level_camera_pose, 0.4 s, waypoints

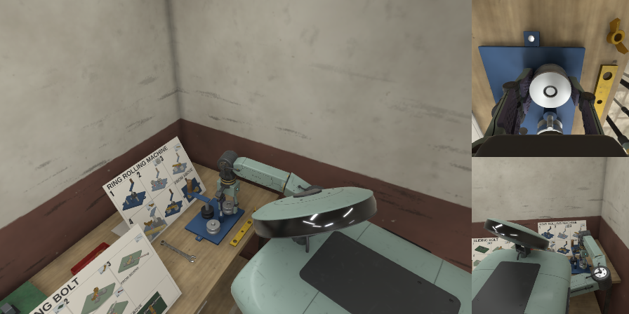R -28 945 983, 0 100 0, 86 0 -51, 54. Base. Camera 1843, 0 57 82, 100 0 0
R493736496500600500586500449054 B500500500

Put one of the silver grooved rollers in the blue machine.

R493740496500600500586500449044
